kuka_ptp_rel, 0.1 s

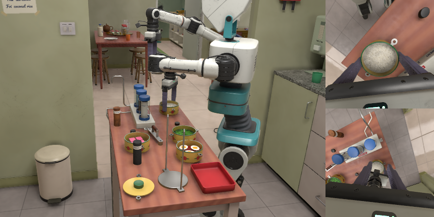R joints 112 17 -88 73 108 -104 58, 500 -79 296, 0 0 -100, 0 -100 0, 50. L joints 88 1 -100 89 88 -80 83, 387 -71 43, 0 0 -100, 10 100 0, 115. Torso joints 392. Base. Camera -127 1572 682, 30 -89 -36, -94 -33 3

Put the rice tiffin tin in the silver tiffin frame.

R: PTP_REL {A1 0.18, A2 -0.15, A3 0.07, A4 -0.34, A5 0.10, A6 -0.23, A7 -0.13}
L: PTP_REL {A1 1.93, A2 1.55, A3 0.85, A4 2.27, A5 1.64, A6 -0.87, A7 0.46}
L: GRIP(108.2)
SET_torso({t1 -2.2})
